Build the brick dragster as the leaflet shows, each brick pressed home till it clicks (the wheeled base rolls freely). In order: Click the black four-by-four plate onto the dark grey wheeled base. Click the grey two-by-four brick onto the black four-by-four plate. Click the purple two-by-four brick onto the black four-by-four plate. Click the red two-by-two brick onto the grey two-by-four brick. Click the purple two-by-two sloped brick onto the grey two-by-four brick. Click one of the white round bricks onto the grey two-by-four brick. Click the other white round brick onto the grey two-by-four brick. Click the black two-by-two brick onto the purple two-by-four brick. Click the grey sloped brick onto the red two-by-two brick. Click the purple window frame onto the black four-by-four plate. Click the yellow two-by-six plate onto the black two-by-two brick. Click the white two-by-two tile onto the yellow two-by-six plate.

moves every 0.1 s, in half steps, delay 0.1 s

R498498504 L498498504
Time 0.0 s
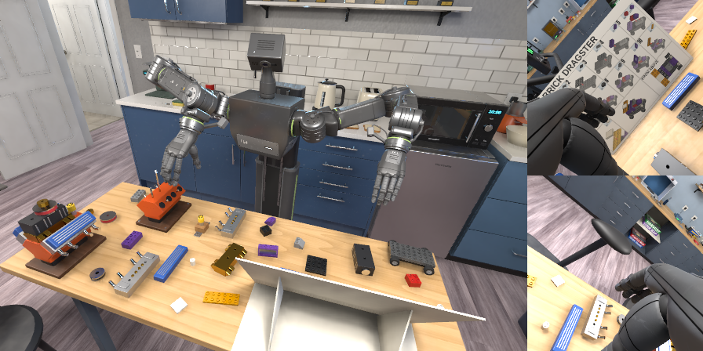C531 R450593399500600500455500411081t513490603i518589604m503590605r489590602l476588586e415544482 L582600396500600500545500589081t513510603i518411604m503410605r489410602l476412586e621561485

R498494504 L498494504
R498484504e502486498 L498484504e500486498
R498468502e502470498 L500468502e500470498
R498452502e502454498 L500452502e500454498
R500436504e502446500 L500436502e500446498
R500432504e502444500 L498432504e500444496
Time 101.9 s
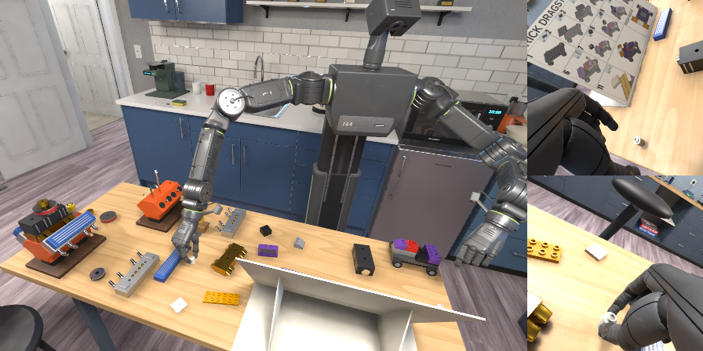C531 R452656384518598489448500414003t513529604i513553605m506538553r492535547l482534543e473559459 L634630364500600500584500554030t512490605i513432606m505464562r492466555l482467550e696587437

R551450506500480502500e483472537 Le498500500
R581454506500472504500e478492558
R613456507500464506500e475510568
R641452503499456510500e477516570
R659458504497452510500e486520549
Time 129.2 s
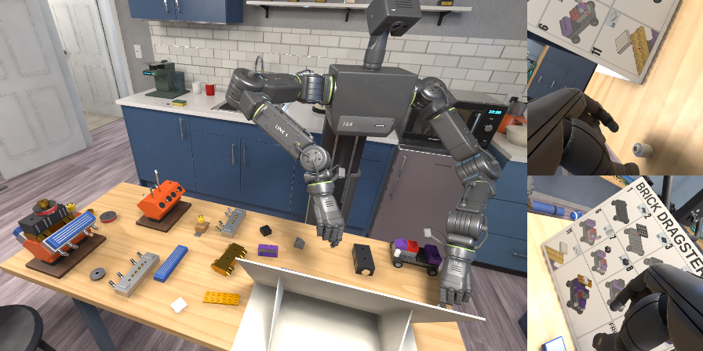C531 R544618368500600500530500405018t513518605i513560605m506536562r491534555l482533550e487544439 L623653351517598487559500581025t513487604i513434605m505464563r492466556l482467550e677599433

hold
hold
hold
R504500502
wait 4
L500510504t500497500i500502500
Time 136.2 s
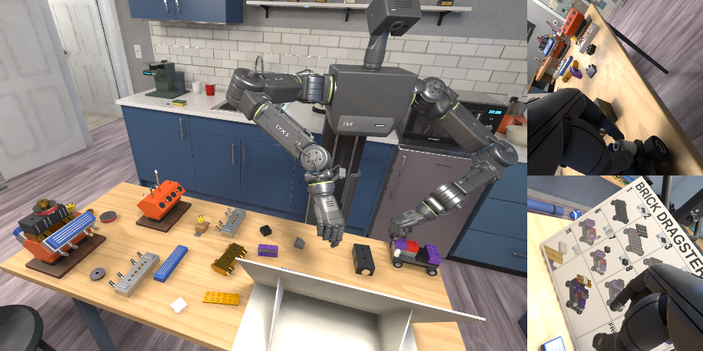C531 R545618368500600500530500405018t513518605i513560605m506536562r491534555l482533550e487545439 L614652404493598480599503484005t513474604i514451605m506462553r491465547l482465543e700594447

hold
hold
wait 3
L500500502
L498502500
L498502498
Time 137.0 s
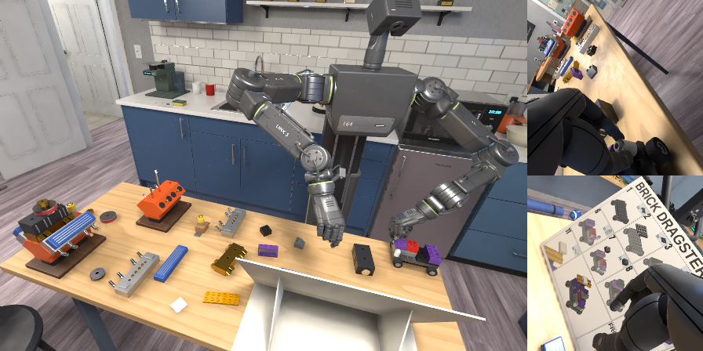C531 R545618368500600500530500405018t513518605i513560605m506536562r491534555l482533550e487545439 L614651405493598480599503484005t513474604i514451605m506462553r491465547l482465543e700594447

L498502498
L498502498
L500504500
L500504502
L500504504
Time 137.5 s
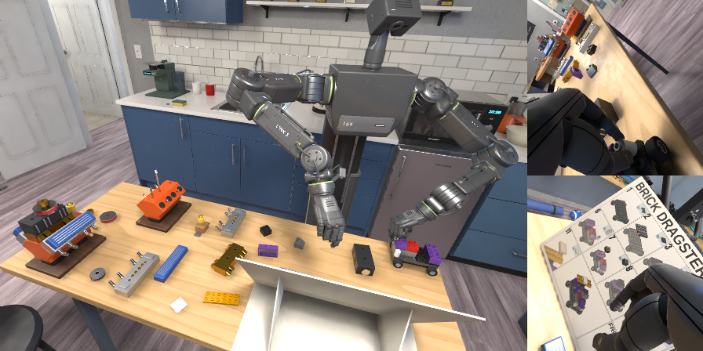C531 R545618368500600500530500405018t513518605i513560605m506536562r491534555l482533550e487545439 L614652404493598480599503484005t513474604i514451605m506462553r491465547l482465543e699595447

hold
L500502504
hold
hold
L500506502t502488497i501512496r500499500
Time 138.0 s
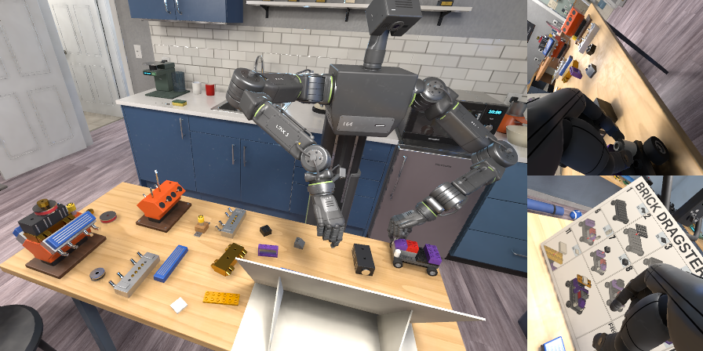C531 R545618368500600500530500405018t513518605i513560605m506536562r491534555l482533550e487545439 L614652404493598480599503484005t513474604i514451605m506462553r491465547l482465543e699595447

L500508502
L500510502
L500510502t503487496
hold
hold
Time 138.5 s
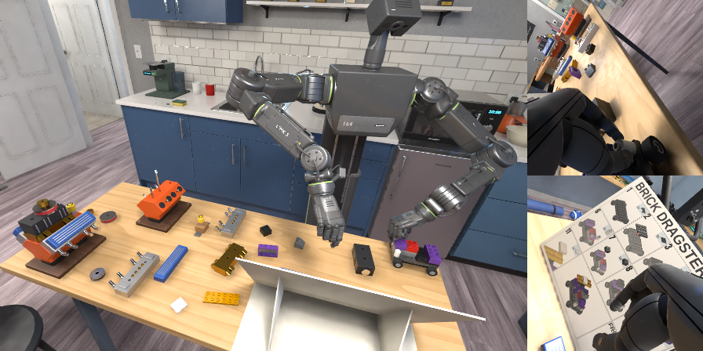C531 R545618368500600500530500405018t513518605i513560605m506536562r491534555l482533550e487545439 L614653404493598480599503484004t513473604i513450605m506462553r492464547l482465543e699595447

hold
L502506502
L502504502
L502502502
hold
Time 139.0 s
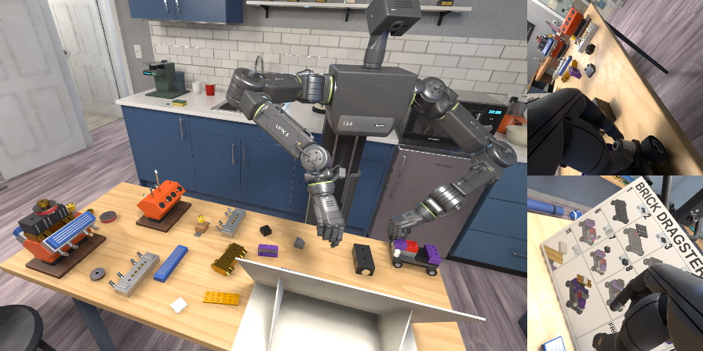C531 R545618368500600500530500405018t513518605i513560605m506536562r491534555l482533550e487545439 L614653404493598480599503483004t513473604i513450605m506462553r492464547l482465543e699595447

L502500502
hold
hold
Lt502488496i502513495
hold
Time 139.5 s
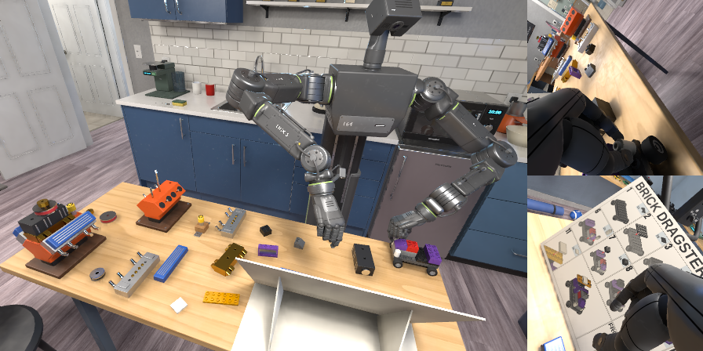C531 R545618368500600500530500405018t513518605i513560605m506536562r491534555l482533550e487545439 L614653404493598480599503483004t513473604i513450605m506462553r492464547l482465543e699595447

hold
L500500502t501494498i501506498
L500498502t500499500i500499500
L500496502t500501500i500499500
L500494502t500501500i500498500
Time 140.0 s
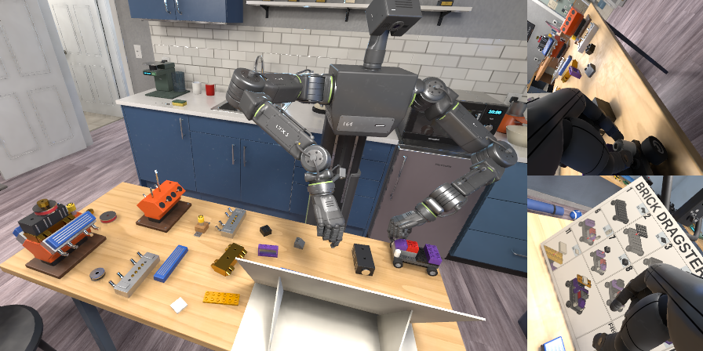C531 R545618368500600500530500405018t513518605i513560605m506536562r491534555l482533550e487545439 L614653404493598480599503484006t513474604i513449605m506462553r492464547l482465543e699595447

L500488502t501502500i500498500
L500480502t501503500i500498500
L500470502t500509500i499491500m500500502r500502502l500501501
L496462502t499514500i499486500m500501506r500503503l500502505
L482462505502492502500t499518500i499482500r500500504l500501504
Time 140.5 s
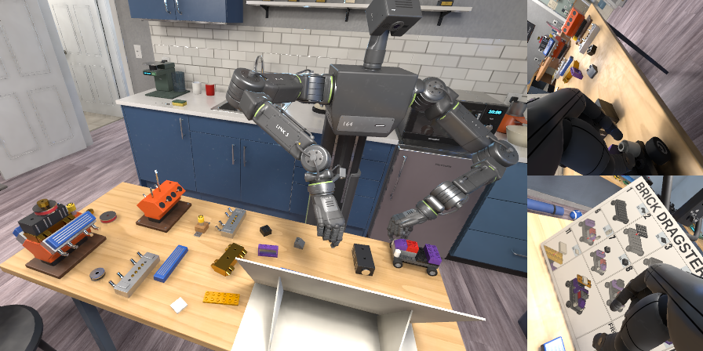C531 R545618368500600500530500405018t513518605i513560605m506536562r491534555l482533550e487545439 L614650404493598480599503483015t513480604i513443605m506463554r492465548l482466543e700594447

L463464511506484502500t500513500i500486500m500500505r500500503
L433468519510472503500t500507500m500500504r500500502l500500501
L412472525514464503500r500500502l500500501
L400478528514458503500r500500502l500500501
L402486528514460503500m500500501l501500501
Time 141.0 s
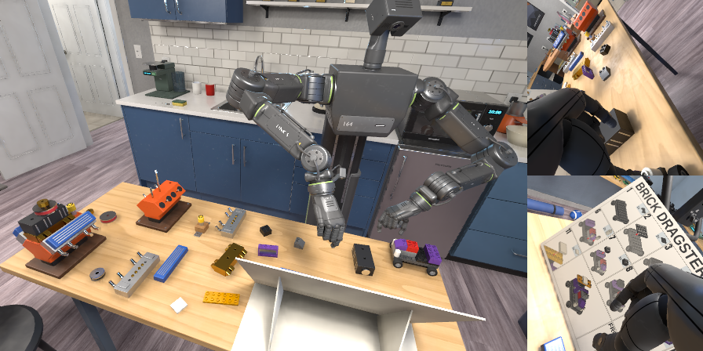C531 R545618368500600500530500405018t513518605i513560605m506536562r491534555l482533550e487545439 L604644407495599485600505498037t512495604i512427606m506463561r492466552l481467548e694598444

L419502522510466501500r500500502l501500501
L443516516508476501500
L469518510r500500502l500500501
hold
hold
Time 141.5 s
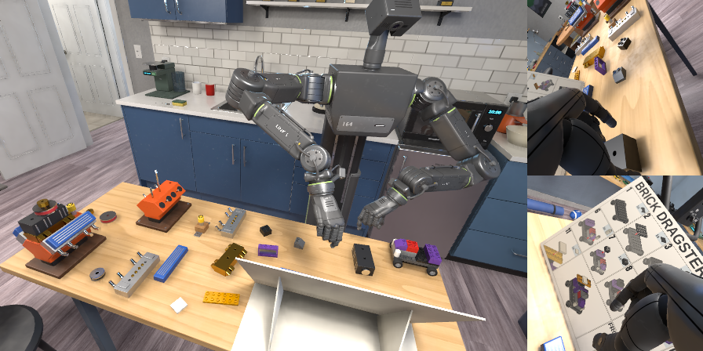C531 R545618368500600500530500405018t513518605i513560605m506536562r491534555l482533550e487545439 L591645410497599490598505517038t513495604i512426606m506463562r492466555l482467549e685604443

hold
L500500502l500500501
hold
hold
Ll501501500 B500494500
B499483500
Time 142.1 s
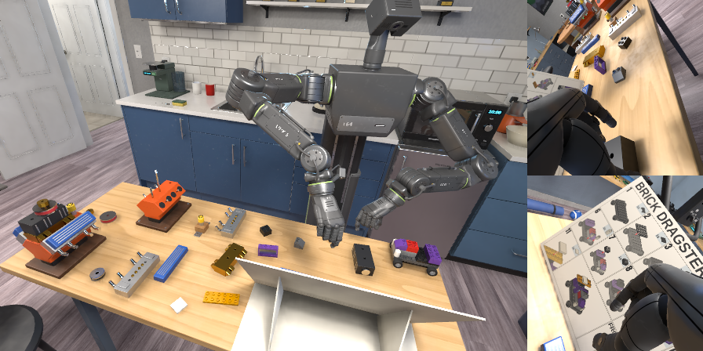C531 R544618368500600500530500405018t513518605i513560605m506536562r491534555l482533550e487545439 L590645410496599490598505517038t513495604i512426606m506463562r492466555l482467550e684605443

B498471501
B497460501
B497451501
B496445501
B496441501
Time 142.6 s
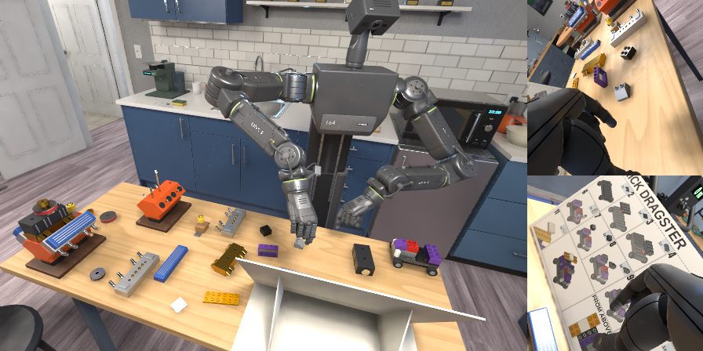C531 R523618370500600500531500405018t513518605i513560605m506536562r491534555l482533550e465545441 L568645413497599490598505517038t513495604i512426606m506463562r492466555l482468550e662605446

B496439501
B496440501
B496445501
B496451501
B497459501
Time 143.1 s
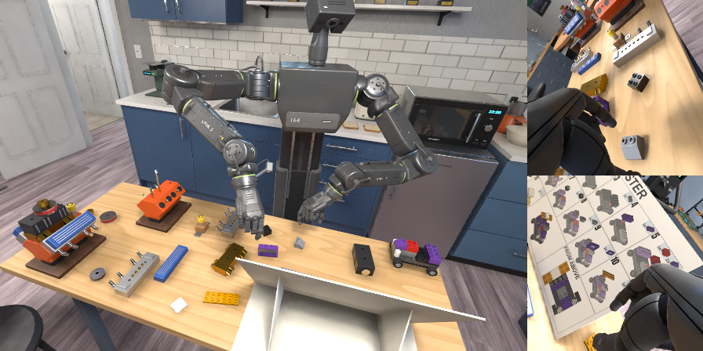C531 R493618373501600500531500405018t513518605i513560605m506536562r491534555l482533550e436545444 L538645416497599490598505518038t513495604i512426606m506463562r492466555l482468550e633605449

B498469500
B499481500
hold
hold
hold
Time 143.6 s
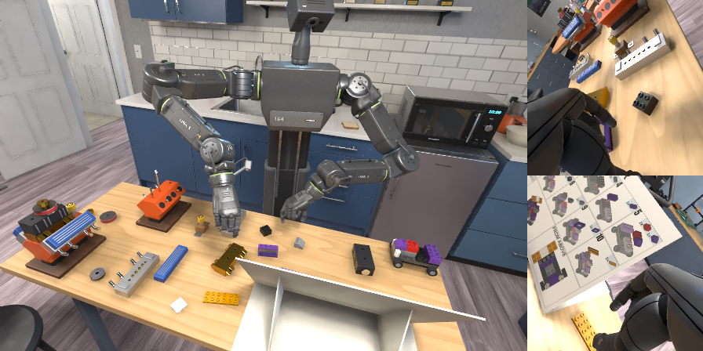C531 R484618374500600500531500405018t513518605i513560605m506536562r491534555l482533550e427544444 L530645417497599490598505518038t513495604i512426606m506463562r492466555l482468550e624605450

hold
hold
hold
hold
hold
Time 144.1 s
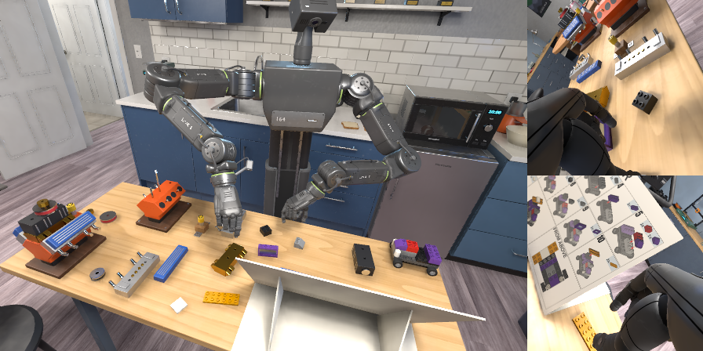C531 R484618374500600500531500405018t513518605i513560605m506536562r491534555l482533550e427545444 L530645417497599490598505518038t513495604i512426606m506463562r492466555l482468550e624605450

hold
L483504507502492500500
L459510511506482500500
L425520520510470499500
L404526525512460499500
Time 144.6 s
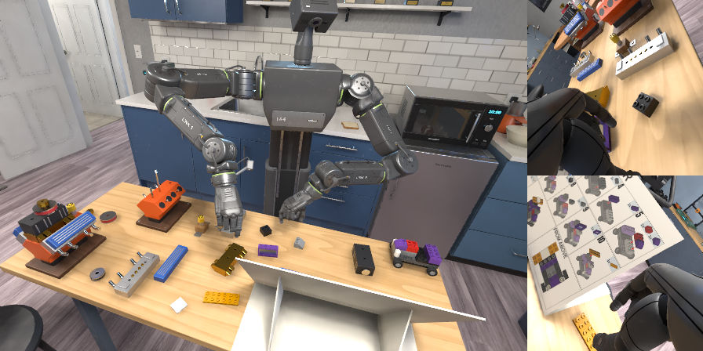C531 R485618374500600500531500405018t513518605i513560605m506536562r491534555l482533550e427545444 L525647418498600493597504525038t512495604i512426606m506463562r492466555l482468550e619608450

L398528526512456499500
L406526525510458499500
L425524520508468499500
L449520516506478500500
L471514510
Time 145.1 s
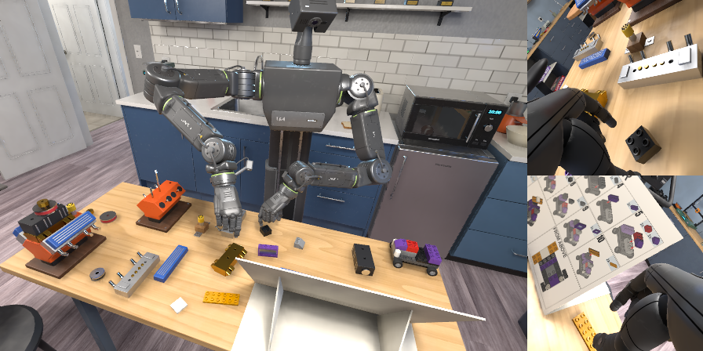C531 R484618374500600500531500405018t513518605i513560605m506536562r491534555l482533550e427545444 L508652422500600500588501548038t512495604i512426606m506463562r492466555l482468550e601617453

hold
hold
hold
hold
L504510502t500497500i500502500
L504522502t500495500i500504500
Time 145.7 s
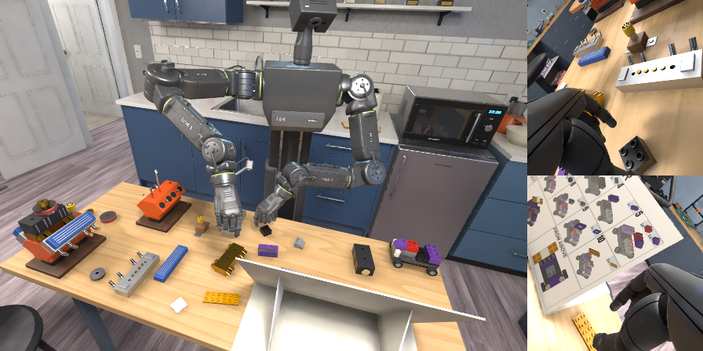C531 R484618374500600500531500405018t513518605i513560605m506536562r491534555l482533550e427545444 L507654423500600500587500550037t513495604i512427605m506463562r492466555l482468550e599618454

L504534502500498498500t500495500
L504538504t500495500i500504500
L504532504t500496500i500504500
L502524502t500496500i500504500
Lt500496500i500505500
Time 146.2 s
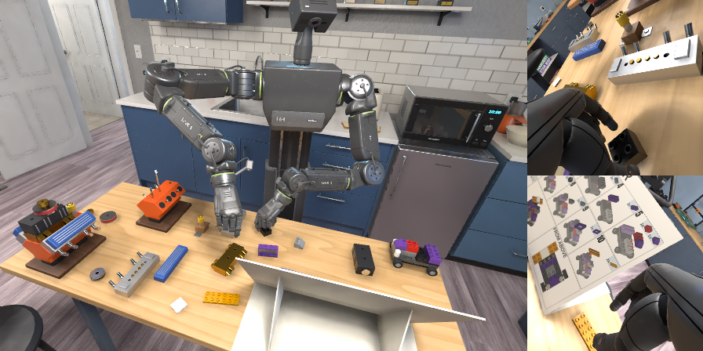C531 R484618374500600500531500405018t513518605i513560605m506536562r491534555l482533550e427545444 L507660423500600500586499550027t513488604i512433606m506463562r492466555l482468550e599619456

Lt500496500i500505500
Lt500496500i500506500
Lt500496500i500506500
Lt500496500i500506500
Lt500496500i500506500
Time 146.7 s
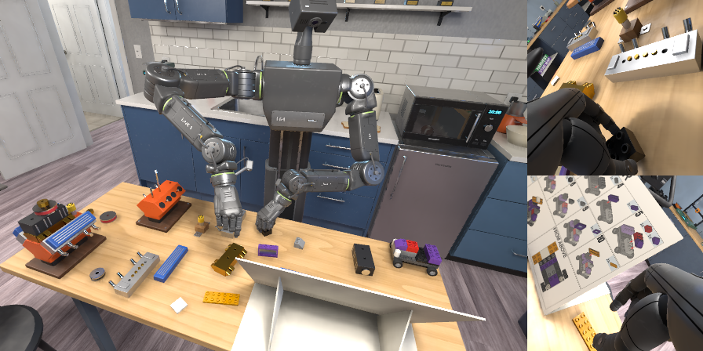C531 R484618374500600500531500405018t513518605i513560605m506536562r491534555l482533550e427545444 L507661423500600500586499550018t513483604i512441606m506463562r492466555l482468550e599619456

Lt500499500i500503499
Lt500495499i501507498m500500499r500500499
Lt501490498i502511497m500500497r500500497l500500498
Lt501487497i502512497
L502496502t501487497m500500497l501500498
L502484502m500500497r500500498l501500498
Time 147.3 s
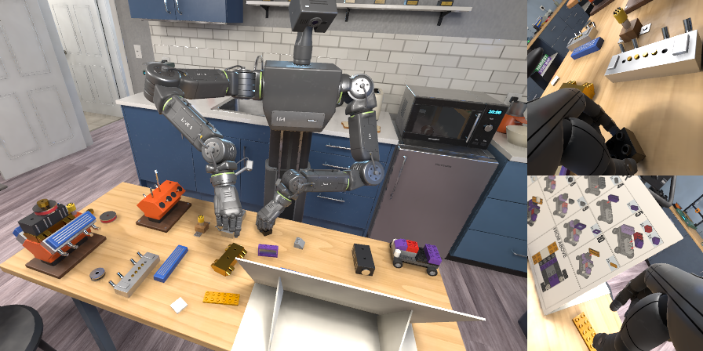C531 R484618374500600500531500405018t513518605i513560605m506536562r491534555l482533550e427545444 L507661423500600500586499550017t513482604i513443605m506463559r492466553l482467548e599619456

L506468502i501512497r500500498
L520448498500496500500m500500497r500500498l500500498
L540432493500490500500
L573426484500484500500m500500497r500500498l500500498
L606430476500480500500
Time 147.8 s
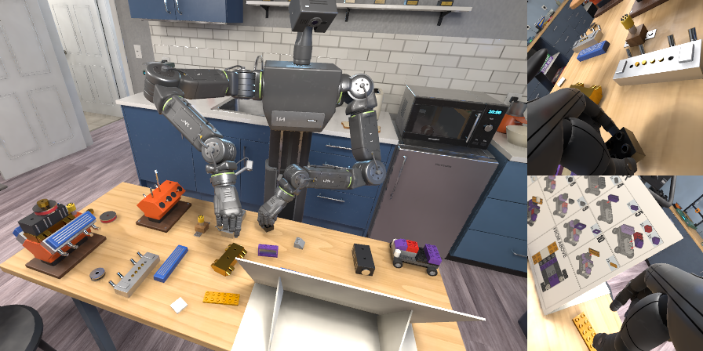C531 R484618374500600500531500405018t513518605i513560605m506536562r491534555l482533550e427545444 L510653422500600500585500553016t513482604i512442605m506463555r492466551l483467546e603618455

L634446470500476500500
L648460467500476500500m500499499r500499498l500499499e620460521
L654472464500474500500e625452529
L656478464500474500500
L658482464500474500500
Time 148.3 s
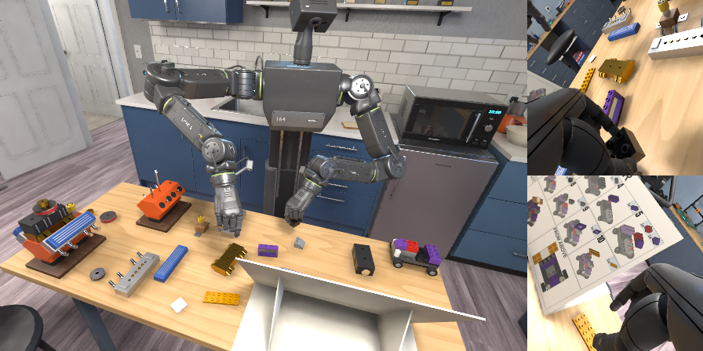C531 R485618374500600500531500405018t513518605i513560605m506536562r491534555l482533550e427544444 L536644416500600500576500565017t513482604i512442605m506462553r492465548l482467544e625611459

L658482464500476498500
L658482464500476498500r499499499l500499499
L658482464500474498500
L656482464500474498500
L656482464500474500500
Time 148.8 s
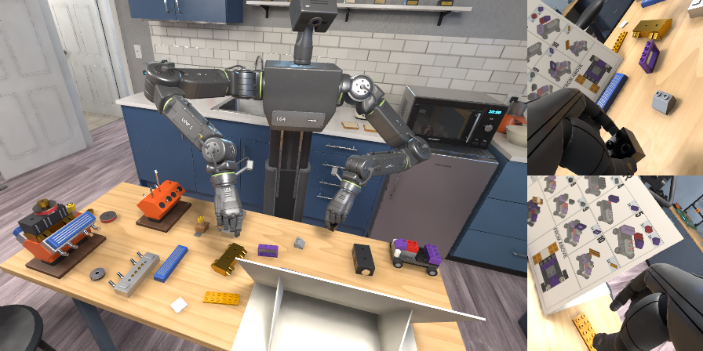C531 R485618374500600500531500405018t513518605i513560605m506536562r491534555l482533550e427544444 L566641408500600500564500577017t513482604i512442605m506462553r491464547l482466543e645596469

L656482464498474500500
L656482464498474500500
L656482464498474498500
L656482464500476498500
L656482462500474498500
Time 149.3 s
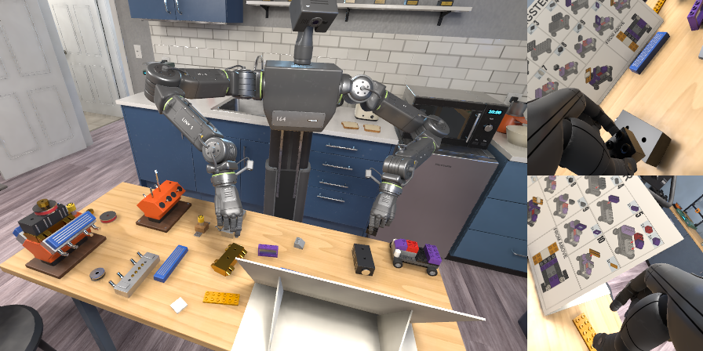C531 R485618374500600500531500405018t513518605i513560605m506536562r491534555l482533550e427544444 L596638401500600500549500587017t513482604i512442605m506462553r491464547l482465543e658579477

L654482462500474498500
L654486462500474500500
L648494465500476500500
L630508470500478500500
L607520478498482498500
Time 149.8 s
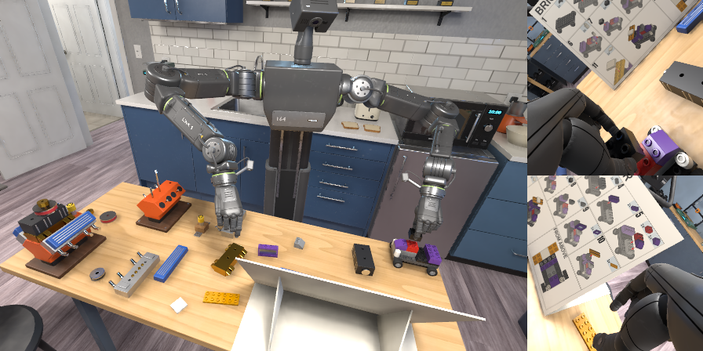C531 R485618374500600500531500405018t513518605i513560605m506536562r491534555l482533550e427544444 L625636394499600501534500594017t513482604i512442605m506462553r491464547l482465543e661568481

L571528487498486498500
L540530493
L516522499
hold
L500506502
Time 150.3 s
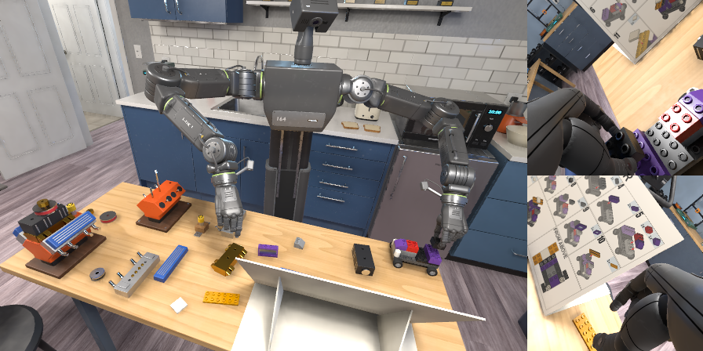C531 R485618374500600500531500405018t513518605i513560605m506536562r491534555l482533550e427544444 L637640391500600500527500596017t513482604i512442605m506462553r491464547l482465543e661569481

hold
hold
Lt499488497i502512497l500499500
hold
hold
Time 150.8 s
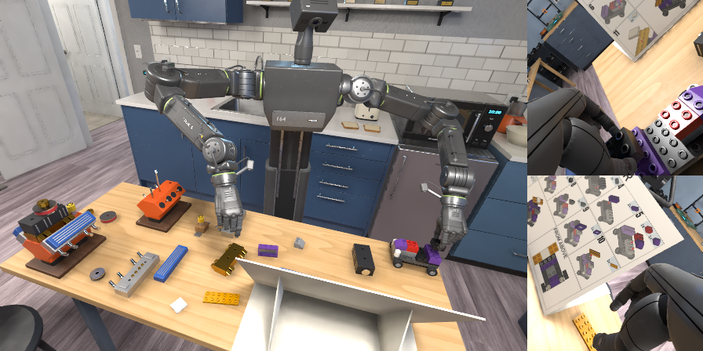C531 R485618374500600500531500405018t513518605i513560605m506536562r491534555l482533550e427544444 L637641391500600500527500596017t512482604i512442605m506462553r491464547l482465543e661570481

L498496502
L496496502
Lt502488498
hold
hold
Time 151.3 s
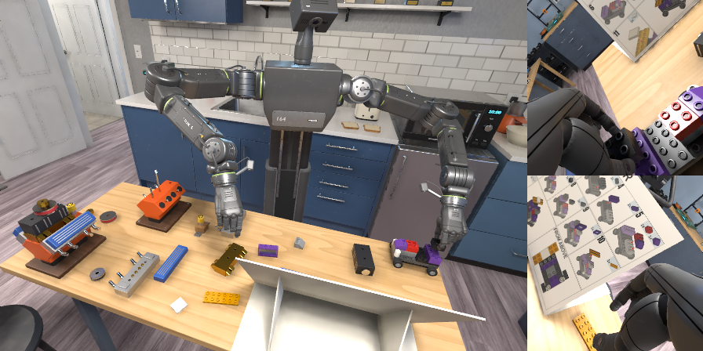C531 R485618374500600500531500405018t513518605i513560605m506536562r491534555l482533550e427544444 L637641391500600500527500596017t512482604i512442605m506462553r491464547l481465543e661570481

L498500502500498500500
L496502502500494498500
L494508502500492498500
L494516504500490498500
L496518504
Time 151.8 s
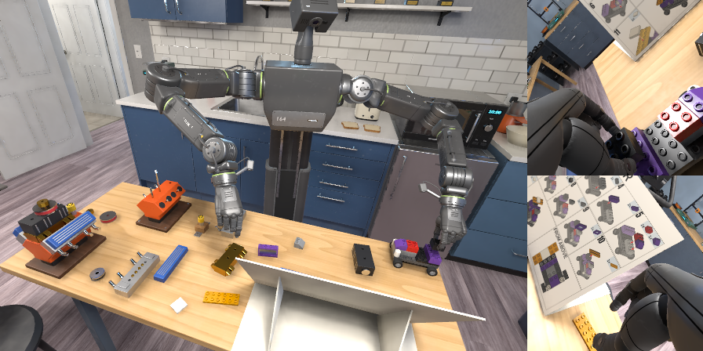C531 R485618374500600500531500405018t513518605i513560605m506536562r491534555l482533550e427544444 L637642391501600500525500597017t512482604i512442605m506462553r491464547l481465543e661571481

L498516504
L498510502
L498508502
L498506502
hold
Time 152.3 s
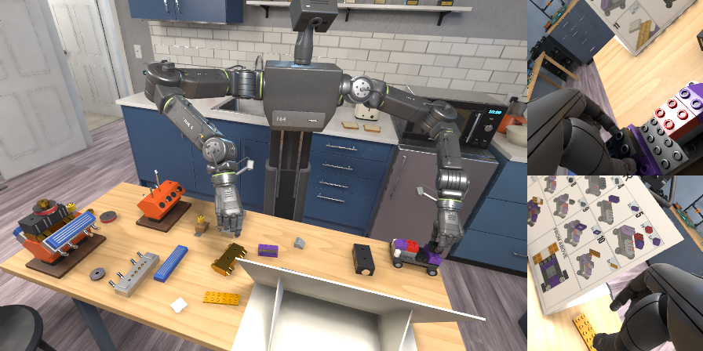C531 R485618374500600500531500405018t513518605i513560605m506536562r491534555l482533550e427544444 L636645391501600500522500597017t512482604i512442605m506462553r491464547l481465543e660572480

L498502502
hold
L498500500
hold
L498500498
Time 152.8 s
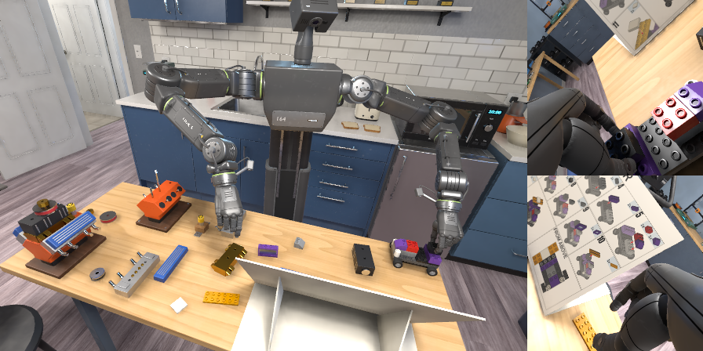C531 R485618374500600500531500405018t513518605i513560605m506536562r491534555l482533550e427544444 L636645391501600500522500597017t512482604i512442605m506462553r491464547l481465543e660573480

hold
hold
hold
hold
L500500502t503483496i502515496
L500502504t505469489i505528489m500500501r500500501l501501501
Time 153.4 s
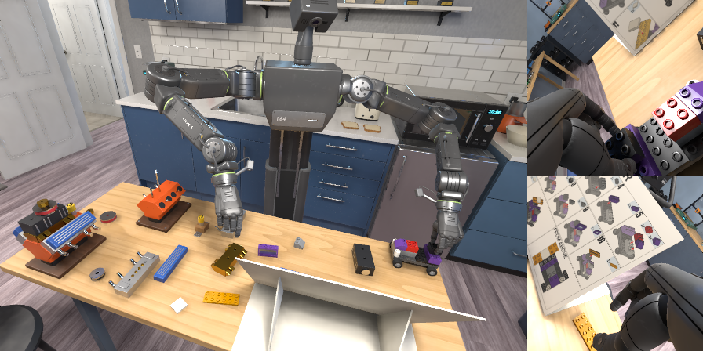C531 R485618374500600500531500405018t513518605i513560605m506536562r491534555l482533550e427544444 L636645391501600500522500597017t512482604i513443605m506462553r491464547l481465543e660573480

Lt507457478i508540477
L498504504t507457477i509540476
L498508504t507457476i509541475m500500499r500500499l500500499
L498512502t507458477
L498516500r500499499
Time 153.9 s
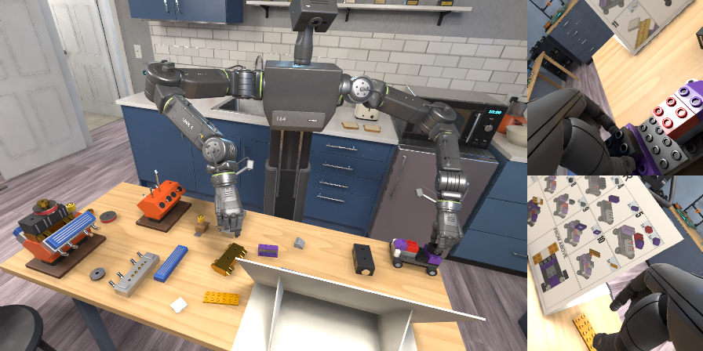C531 R485618374500600500531500405018t513518605i513560605m506536562r491534555l482533550e427544444 L636646391501600500522500597014t512479604i512442605m506462554r491464548l482465543e660573480

L500520500
L500522500
L500524500
L500524500
hold
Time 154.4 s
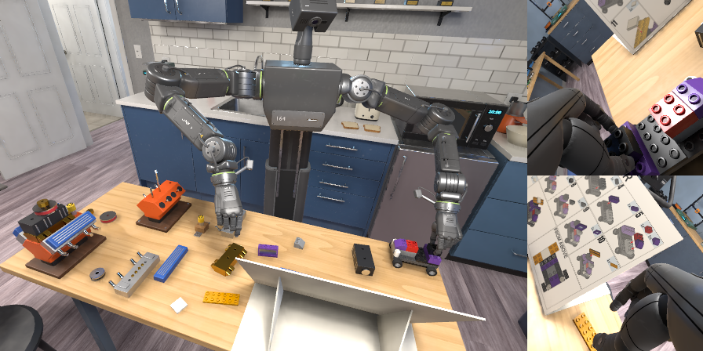C531 R485618375500600500531500405018t513518605i513560605m506536562r491534555l482533550e427545444 L636647391501600499522501597014t512479604i513442605m506462553r491464547l482465543e659575480

hold
hold
L500516500t504468486i506534484
L500510500t501488497i502513497
L500504500t500501500i500499500
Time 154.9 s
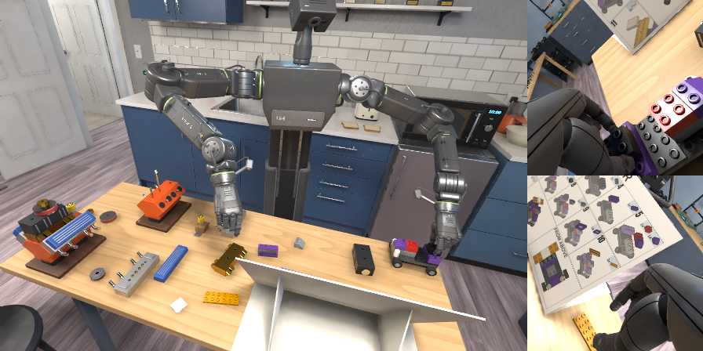C531 R484618375500600500531500405018t513518605i513560605m506536562r491534555l482533550e427545444 L636647391501600499522501597015t512480604i513442605m506462553r491464547l482465543e659575480

L502500500i500498500
L502496502t501500500i500497500
L500490504t501500499i500497500
L498484504t501505500i500494501m500500501r500501501l500500501
L498476504t500512500i500489500m500501505r500500503l501502502
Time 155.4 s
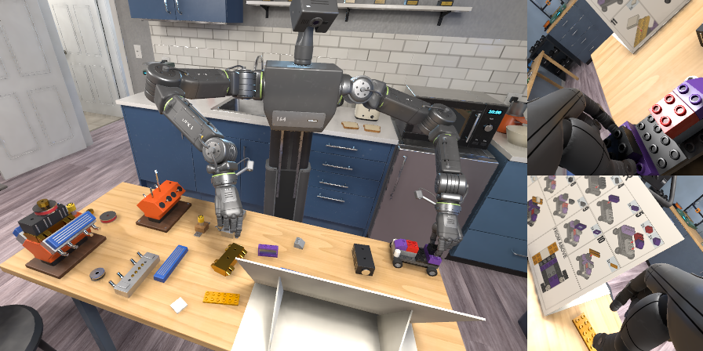C531 R485618374500600500531500405018t513518605i513560605m506536562r491534555l482533550e427544444 L636647391501600500522500597020t512483603i513439605m506462553r491464547l482465543e660574480

L498468502t500513501i500487501m500500505r500501504l500501504
L496460502t500509501i500492500m500500505r500503504l500501503
L482452503m499500505r500502504
L463446509r500501504l501500504
L425458516500502500500t500499500m500501503
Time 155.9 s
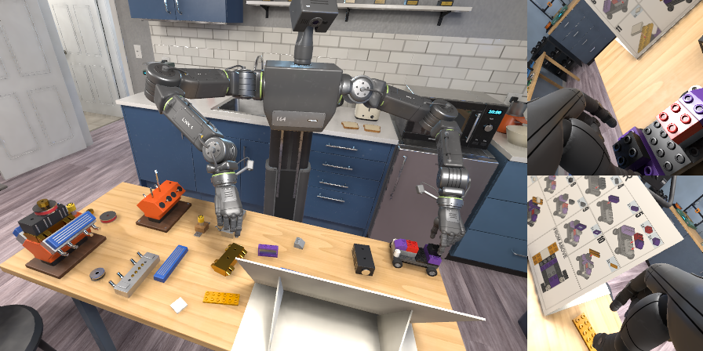C531 R485618374500600500531500405018t513518605i513560605m506536562r491534555l482533550e427544444 L635640391501600500522500598038t513496605i513427605m505463560r492466553l481467547e661569481

L387476523500506500500t500499500l501500503
L360498527m500500501r500500501
L344512528500508502500e476570474
L338520530500508502500
L336524531498508502500
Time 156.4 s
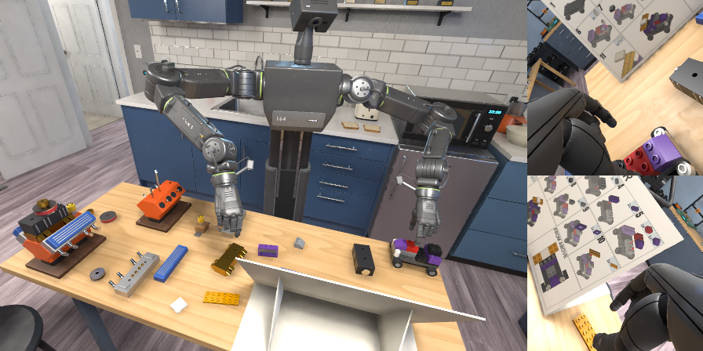C531 R485618374500600500531500405018t513518605i513560605m506536562r491534555l482533550e427545444 L613638395501600500525499597037t513495605i513427605m505464562r492466555l482467550e658578478

L336526531498508500500
L336528531498508500500
L336528531500508500500
L336528531500508502500
L336526531500508502500
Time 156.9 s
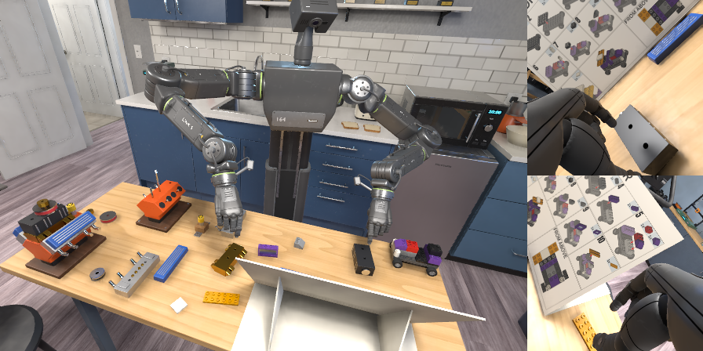C531 R485618374500600500531500405018t513518605i513560605m506536562r491534555l482533550e427545444 L581644400501600500531500595037t513495605i513427605m505463562r492466555l482467550e645599470

L336528533500508502500
L336528533500508500500e381580461
L342528530500508500500e379568463
L360526527e389554470
L381524523500506502500
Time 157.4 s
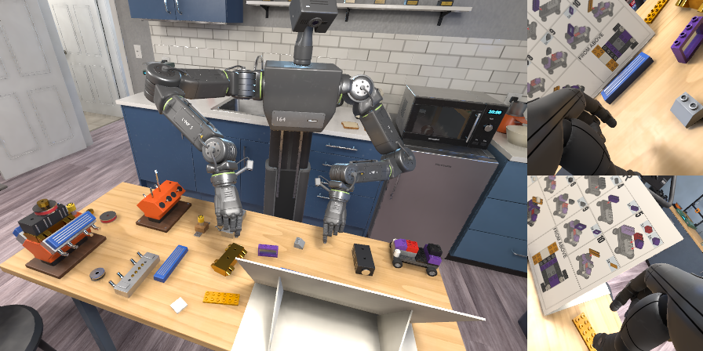C531 R485618374500600500531500405018t513518605i513560605m506536562r491534555l482533550e427544444 L550650406501600500535499593037t513495605i513427605m505463562r492466555l482467550e622614463

L413520519
L441516515
L469510508
L484506505
hold
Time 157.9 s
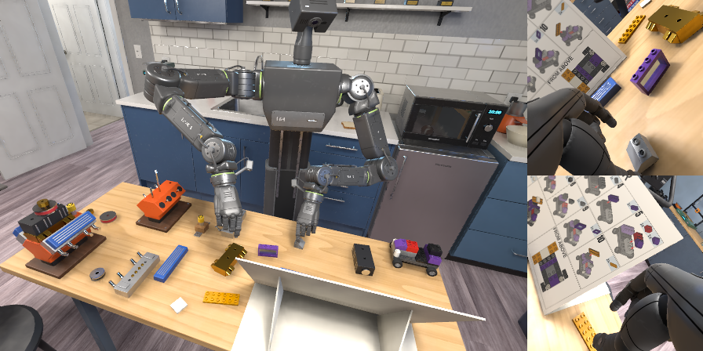C531 R485618374500600500531500405018t513518605i513560605m506536562r491534555l482533550e427544444 L535653408500600500537499593037t513495605i513427605m505463562r492466555l482467550e613618462

hold
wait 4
L504500502
L506500502
hold
hold
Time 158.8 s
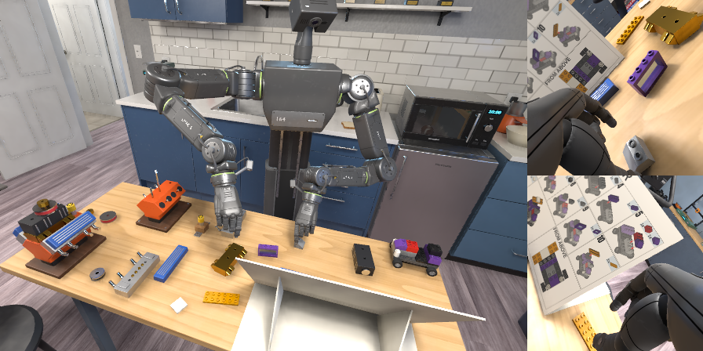C531 R485618374500600500531500405018t513518605i513560605m506536562r491534555l482533550e427545444 L535654408500600500537500593037t513495605i513427605m505463562r492466555l482467550e613618462

hold
hold
L500510502t500496500i500505500
L500522502498502500500
L500532502i500505500
L500536502t500497500i500505500
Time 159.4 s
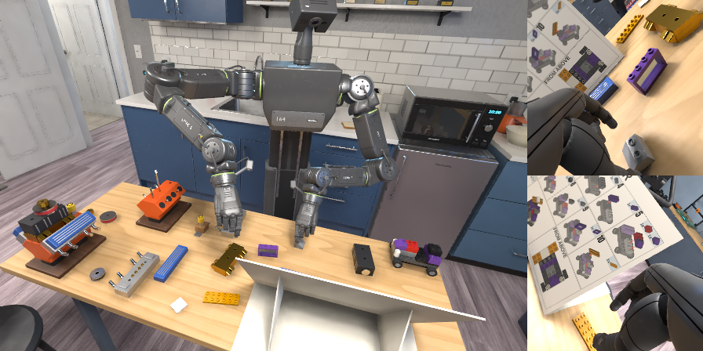C531 R485618374500600500531500405018t513518605i513560605m506536562r491534555l482533550e427545444 L535655408500600500538500593032t513492605i513431605m505463562r492466555l482467550e613619463

L502532504t500497500i500505500
L500524504t500496500i500505500
Lt500496500i500505500
L500506502t500496500i500505500
Lt500496500i500505500
